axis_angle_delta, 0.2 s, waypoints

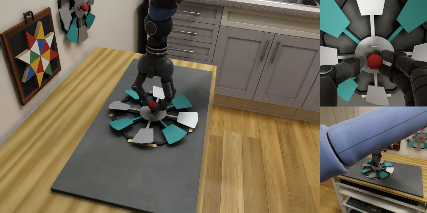R 521 -615 77, 0 -1 -100, -76 65 0, 21, tips 0 -23 176, 15 21 178, -15 21 177. Base. Camera 804 35 609, -34 -72 -61, -92 38 7

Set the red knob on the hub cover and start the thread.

position: -0.2 -0.1 -0.3; rotation: 0.00 0.00 -1.00 24.5; gripper: 0.6; thumb: 0.0 1.2 -0.4; index: 0.0 -0.8 -0.2; middle: 0.0 -0.9 -0.3
base: 0.0 0.0 0.0
